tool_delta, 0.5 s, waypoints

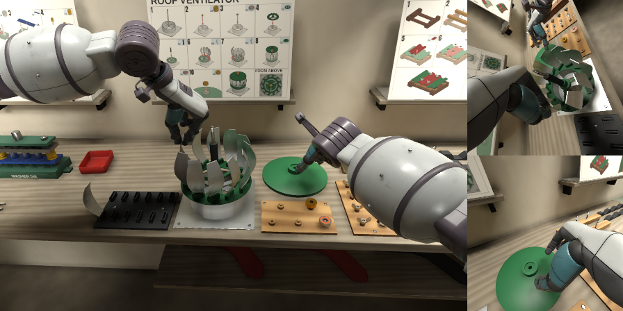R 206 506 723, -35 84 40, 75 0 66, 38, tips 21 18 153, 21 98 154, 8 54 93. L -141 384 671, -28 94 19, -92 -21 -33, 0, tips 21 -48 153, 25 -64 155, 9 -55 79. Base. Camera 574, -2 55 84, 100 3 0

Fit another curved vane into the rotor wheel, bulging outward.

R500500500500500500501t501501500i500499500m500501499 L494489501490508506500t501490497i502511496m500500500 B500500500
